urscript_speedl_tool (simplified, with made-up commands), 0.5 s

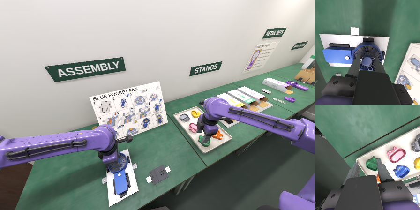R 240 494 327, 0 100 0, -12 0 99, 53. L -201 544 219, 0 100 0, -29 0 96, 40. Base. Camera 596, 0 64 76, 100 0 0

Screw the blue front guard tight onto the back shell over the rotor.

right: speedl(in_tool([0.000, 0.000, 0.000, 0.00, 0.00, 0.00]), a=5)
right: rq_move(112)
left: speedl(in_tool([0.027, 0.014, -0.052, 0.00, 0.00, -0.54]), a=5)
left: rq_move(147)
set_base([0.000, 0.000, 0.000])
